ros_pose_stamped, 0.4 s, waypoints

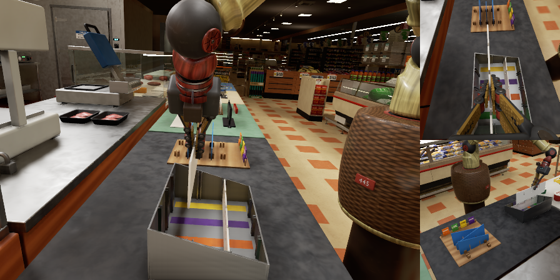R 701 -67 228, -22 -50 -84, -92 40 0, 3. Camera 901 475 425, -38 -88 -30, -92 38 6
pose: {position: {x: 0.7005, y: -0.0666, z: 0.2280}, orientation: {x: 0.524, y: -0.802, z: 0.156, w: 0.241}}
gripper: {position: 0.0032}

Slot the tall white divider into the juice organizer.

pose: {position: {x: 0.7006, y: -0.0450, z: 0.1892}, orientation: {x: 0.524, y: -0.803, z: 0.154, w: 0.239}}
gripper: {position: 0.0000}
